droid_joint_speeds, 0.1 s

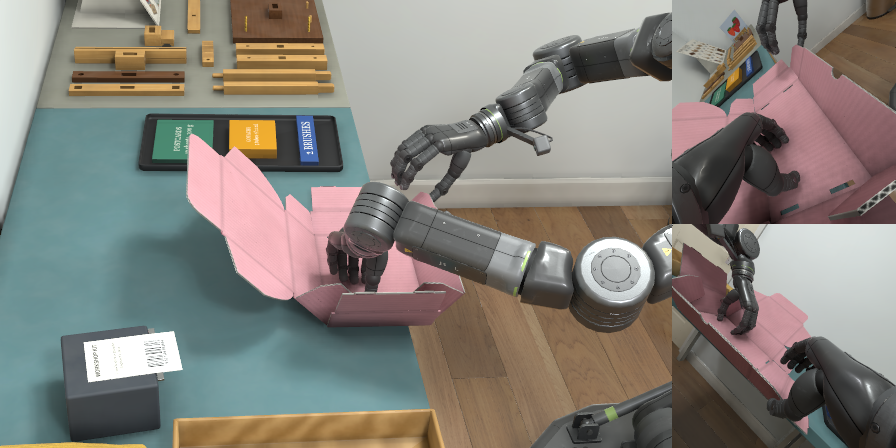R joints 37 57 -47 133 4 -49 59, 496 -157 842, 54 19 -82, 77 28 57, 57, tips 15 11 124, 21 83 126, 4 83 125, -12 83 122, -27 85 109. L joints 80 15 -62 51 94 -77 -62, 616 48 797, 1 0 -100, 0 100 0, 46, tips 16 -16 124, 21 -76 125, 4 -76 125, -12 -78 122, -28 -80 109. Torso joints 193. Base. Camera 868 1265 1722, -14 -82 -55, -99 13 5

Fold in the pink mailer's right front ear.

[0.03, -0.01, 0.00, -0.04, 0.04, 0.02, -0.02, 0.40, 0.000, 0.000, 0.000, 0.000, 0.000, 0.000, 0.000, 0.000, 0.000, 0.000, 0.000, 0.000, 0.000, 0.000, 0.000, 0.00, 0.00, 0.00, 0.00, 0.00, 0.00, 0.00, 0.52, 0.000, 0.000, 0.000, 0.000, 0.000, 0.000, 0.000, 0.000, 0.000, 0.000, 0.000, 0.000, 0.000, 0.000, 0.000, 0.000, 0.000, 0.000, 0.00]
